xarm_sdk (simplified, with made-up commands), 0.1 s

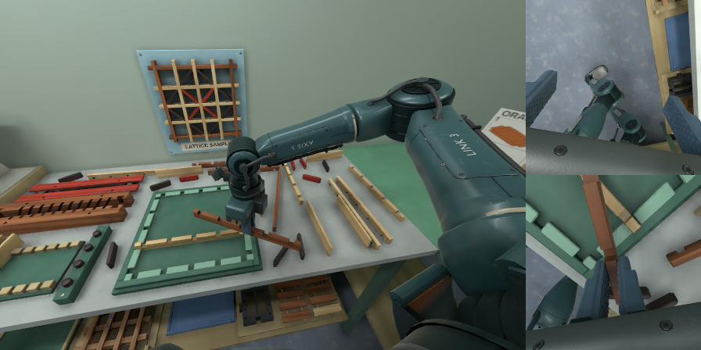R 418 -138 91, 1 -1 -100, 70 -72 1, 11. L 309 387 147, 0 0 -100, 72 -69 0, 110. Base. Head -24 36. Camera 109 -36 492, 73 -33 -59, -41 -91 0
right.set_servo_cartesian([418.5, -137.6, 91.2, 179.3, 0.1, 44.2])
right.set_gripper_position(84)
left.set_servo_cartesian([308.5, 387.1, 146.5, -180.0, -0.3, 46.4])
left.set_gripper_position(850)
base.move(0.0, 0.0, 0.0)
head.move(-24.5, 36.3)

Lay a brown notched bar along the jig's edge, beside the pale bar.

right.set_servo_cartesian([423.1, -69.6, 92.2, 179.4, -0.4, 60.7])
right.set_gripper_position(3)
left.set_servo_cartesian([308.3, 387.3, 146.7, -180.0, -0.2, 46.4])
